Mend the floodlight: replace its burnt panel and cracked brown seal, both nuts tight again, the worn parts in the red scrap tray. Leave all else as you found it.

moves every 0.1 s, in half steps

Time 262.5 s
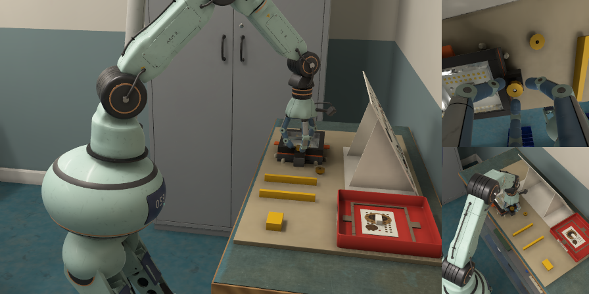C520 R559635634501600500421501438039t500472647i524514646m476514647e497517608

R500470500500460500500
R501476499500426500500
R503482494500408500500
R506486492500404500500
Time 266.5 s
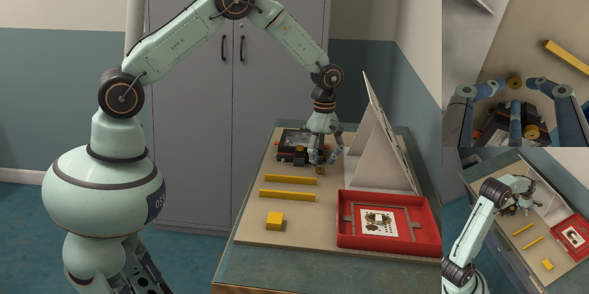C520 R573643618500600500402500520040t500472647i524514647m476514646e507526602

R500536500
R500524500
R500512500
hold
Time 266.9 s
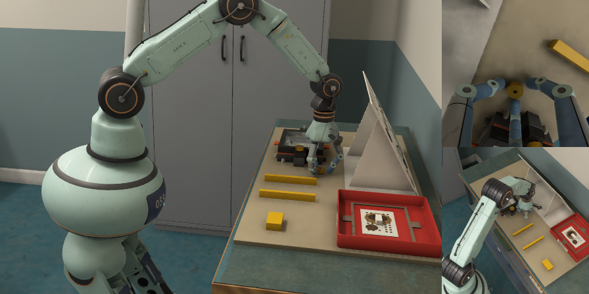C520 R573649618500600500402500520040t500472647i524514647m476514646e509529603

hold
Rt500505500i496497500m504498500
hold
Rt500505500i496498500m504498500
Rt500505500i496498500m504498500
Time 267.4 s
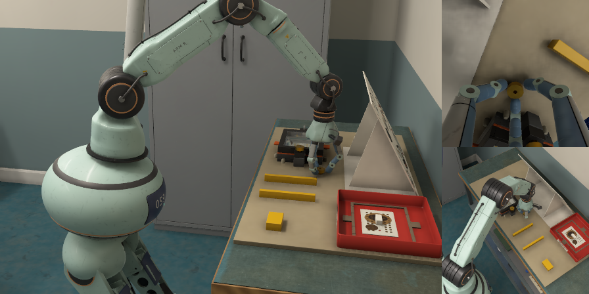C520 R573649618500600500402500520031t500477647i521512647m479512646e509529603

Rt500505500i496498500m504498500
Rt500505500i496498500m504497500
Rt500499500i496497500m504497500
Rt500505498i494496497m506496497
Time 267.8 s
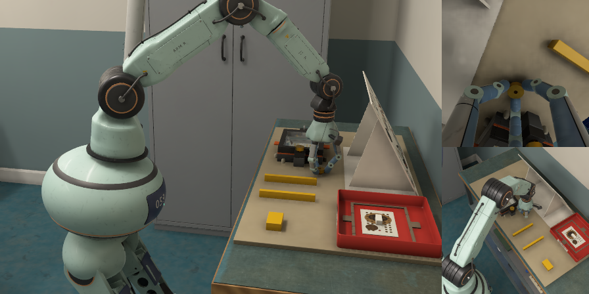C520 R573649618500600500402500520025t500480647i518510647m482510647e509529603

Rt500513493i484491491m515491491
Rt500521489i476487484m524487484
Rt500522488i475486483m525486483
Rt500521489
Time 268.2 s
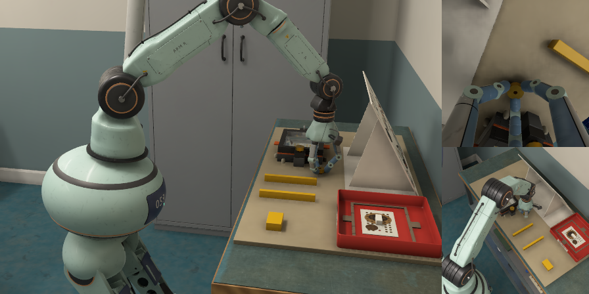C520 R573649618500600500402500520021t500482646i516510646m483509646e509529603

hold
hold
R500482500i477485484m525487484
R500462500
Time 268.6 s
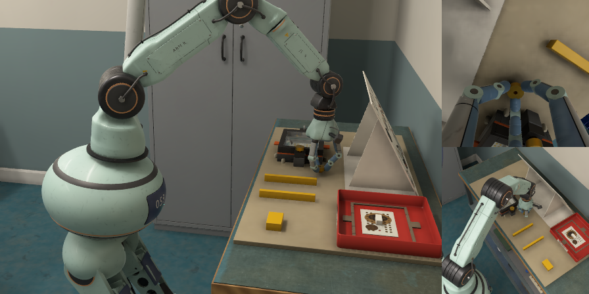C520 R573646618500600500402500520021t500482646i516509646m484509646e508528602

R499432501
R499408504500498497500
R496406527503490483500
R494424554508482466500
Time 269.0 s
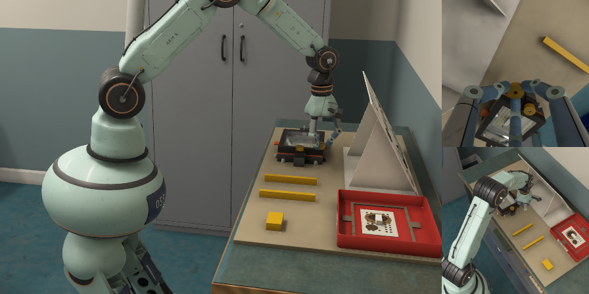C520 R573628622509600502402509516021t500482646i516509646m484510646e500518602

R492456582511478455500
R493480600513476450500
R493494612511472460500
R493498612506470477500
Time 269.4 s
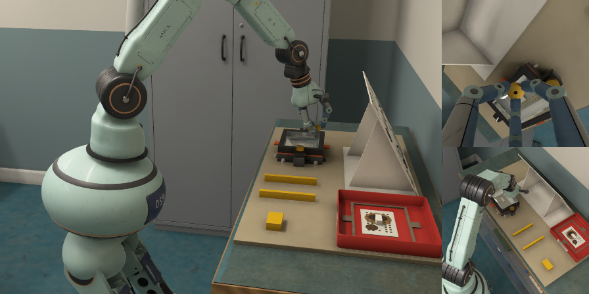C520 R572624644537592514407538499021t500482646i516509646m484510646e489509606

R496500615500470492500
R499502615494470503500
R500504613484470521500
R500506613477472537500
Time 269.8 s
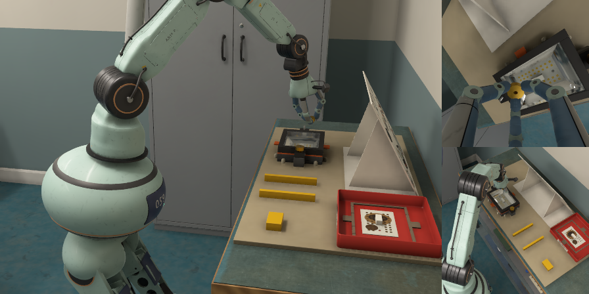C520 R571624668526596513407528475021t500482646i516509646m484510646e492515617

R500506610475476542500
R502506598476480538500
R499504578485486527500
R497502551493492513500
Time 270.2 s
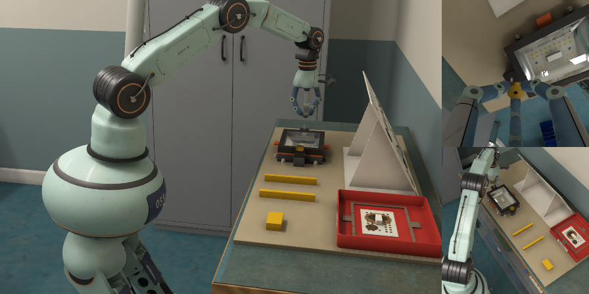C520 R571625687501600500408501461021t500482646i516509646m484510646e503538635

R497498525
hold
R501500501
hold
hold
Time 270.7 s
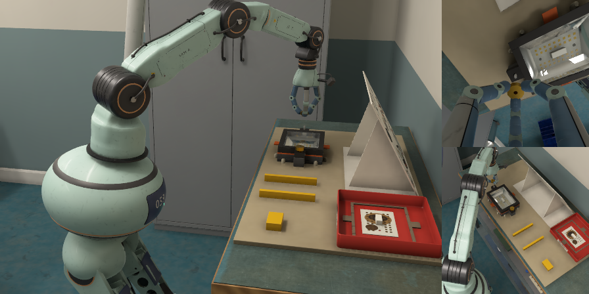C520 R571625689500600500408500460021t500482646i516509646m484510646e504541637

R501506499
R504516499
R503528500
R501538501
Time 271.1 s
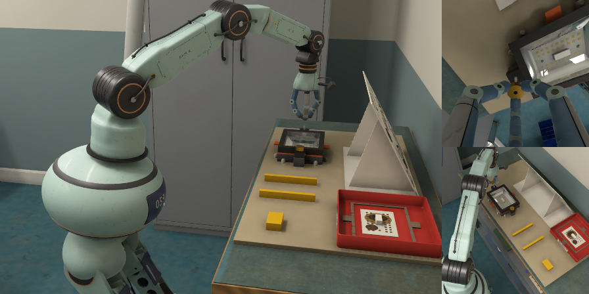C520 R571630689500600500408500460021t500482646i516509646m484510646e505543638

R501536501
R500524500
R501512499
R503506497
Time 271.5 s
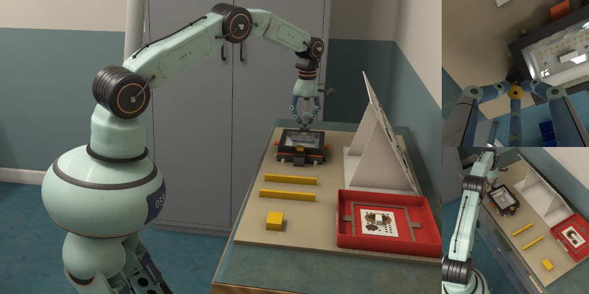C520 R571634689500600500408500460021t500482646i516509646m484510646e505545638

R503510497
R501514499
hold
Rt500519490i476485484m524485484
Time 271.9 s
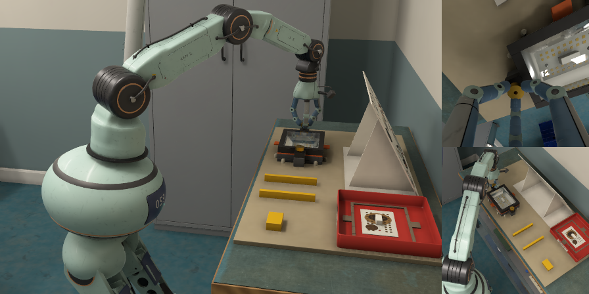C520 R571636689500600500408500460021t500482646i516509646m484510646e506546638

R500500500
hold
hold
R500504500
R500510500500502500500
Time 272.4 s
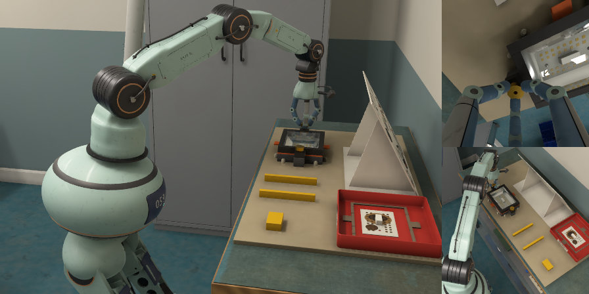C520 R571636689500600500408500460021t500482646i516509646m484509646e506546638

R501510501500536500500
R501506501500580500500
R501506501500604500500
R501504501501610501500
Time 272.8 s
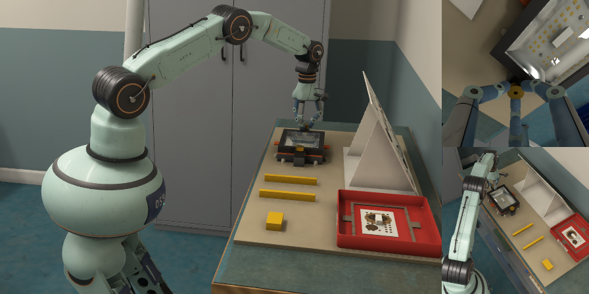C520 R571637689500600500400500507021t500482646i516509646m484510646e506546639

R501504501501612501500
R501506501501612501500
R501506501500612500500
R501504501500610500500
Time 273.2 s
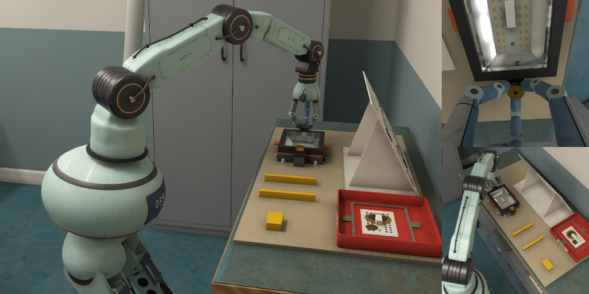C520 R571637689501600500438500578021t500482646i517509646m484510645e506546638

R501506501501610501500
R501506501501612501500
R501504501501612501500
R501504501501612501500
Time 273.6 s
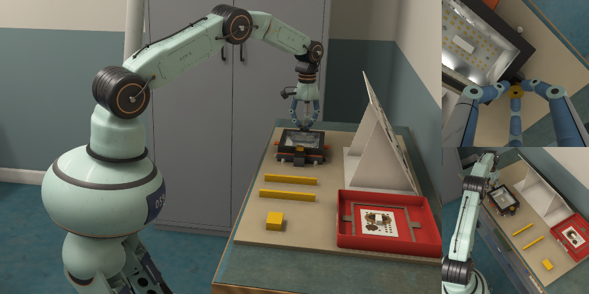C520 R571637689500600500516500599021t500482646i517508646m484509645e506546638

R501506501501610501500
R501506501501610501500
R503504500500610500500
R503504500500612500500
